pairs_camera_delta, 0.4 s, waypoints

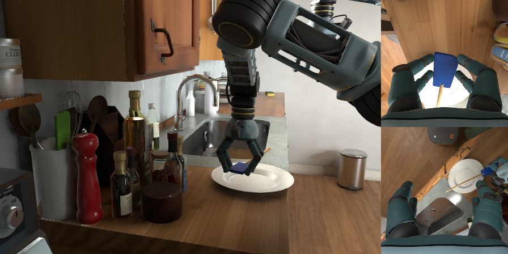R 361 -171 945, 0 98 22, -87 11 -48, 112, tips 19 -66 131, 19 66 131, -19 66 131, -19 -66 131. L 129 107 878, -4 98 19, -94 -10 34, 39, tips 19 30 130, 19 -26 129, -19 -30 131, -19 29 131. Camera 397, 0 -98 -22

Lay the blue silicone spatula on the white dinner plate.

R: position x=+0 y=+0 z=+0 rotation rx=+0.0 ry=+0.0 rz=+0.1 | L: position x=+6 y=+46 z=+34 rotation rx=+2.5 ry=+0.5 rz=-1.8 grip=-15 thumb thumb_x=+0 thumb_y=-2 thumb_z=+0 index index_x=+0 index_y=+4 index_z=+0 middle middle_x=+0 middle_y=+8 middle_z=-2 ring ring_x=+0 ring_y=-6 ring_z=-1
